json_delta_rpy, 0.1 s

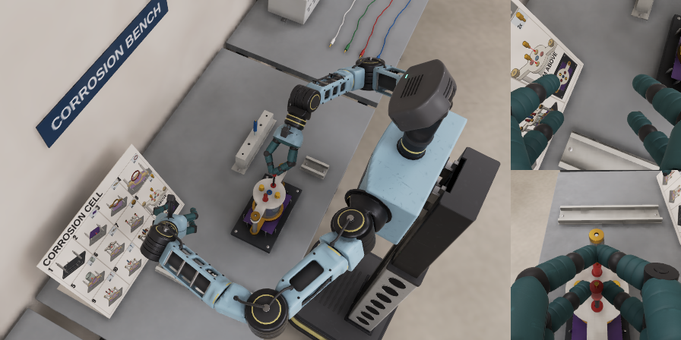R 356 106 1103, -8 82 -56, 100 9 0, 0, tips 19 -4 130, 19 5 130, -19 12 131, -19 -10 131. L 512 363 1070, 29 -60 -74, -90 -43 0, 59, tips 19 38 131, 19 -38 131, -19 -38 131, -19 37 131. Base. Camera 49 750 2329, 25 -43 -87, -84 -54 3

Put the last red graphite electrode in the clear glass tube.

{"right": {"position": {"x": 0.7, "y": -0.5, "z": -11.2}}}
